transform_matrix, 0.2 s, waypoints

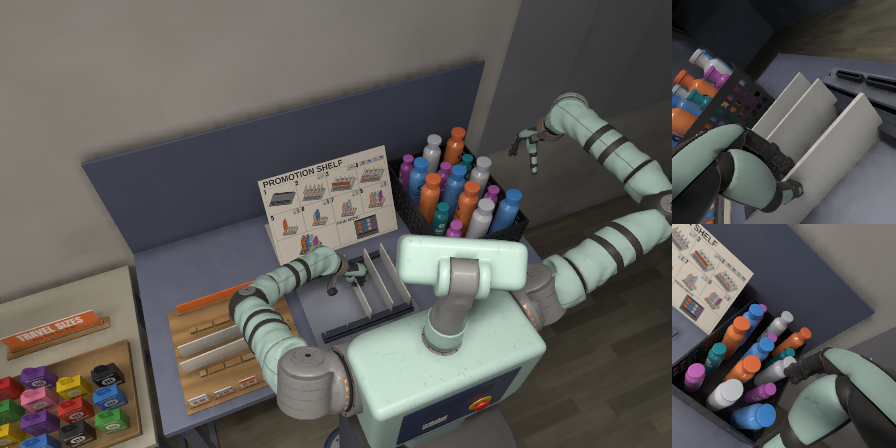R 398 -483 435, -24 8 -97, 97 -8 -24, 81, tips 13 -10 103, 18 89 104, 3 90 105. L 426 -38 61, 3 -4 -100, 3 100 -4, 0, tips 13 -33 104, 20 -45 106, 6 -45 106. Base. Camera -278 297 1348, 58 -22 -79, -37 -93 -1
right matrix: 0.096 0.967 -0.237 0.398 0.994 -0.080 0.076 -0.483 0.054 -0.243 -0.969 0.435; gripper: 0.081; thumb: 0.013 -0.010 0.103; index: 0.018 0.089 0.104; middle: 0.003 0.090 0.105
left matrix: -0.999 0.028 0.027 0.426 0.027 0.999 -0.044 -0.038 -0.028 -0.044 -0.999 0.061; gripper: 0.000; thumb: 0.013 -0.033 0.104; index: 0.020 -0.045 0.106; middle: 0.006 -0.045 0.106
base: 0.000 0.000 0.000

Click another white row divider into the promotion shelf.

right matrix: 0.096 0.967 -0.236 0.397 0.994 -0.080 0.076 -0.482 0.054 -0.242 -0.969 0.436
left matrix: -0.999 0.027 0.028 0.426 0.026 0.999 -0.046 -0.039 -0.029 -0.046 -0.999 0.065; thumb: 0.015 -0.050 0.097; index: 0.018 -0.037 0.102; middle: 0.004 -0.036 0.100
